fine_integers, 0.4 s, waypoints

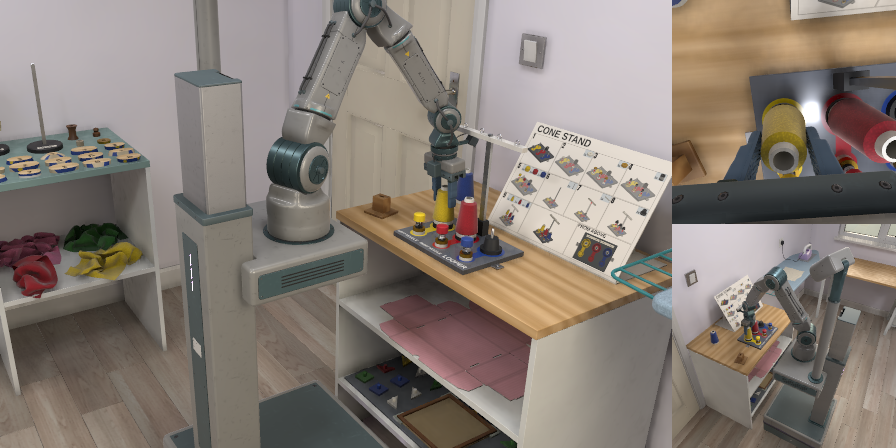R 492 -13 851, 10 0 -100, -1 -100 0, 47. Base. Camera -706 -1329 1524, 50 77 -39, 84 -54 1
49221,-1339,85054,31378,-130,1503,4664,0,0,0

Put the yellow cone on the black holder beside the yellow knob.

49235,-1312,84722,31398,-151,1520,3664,36,1,-2
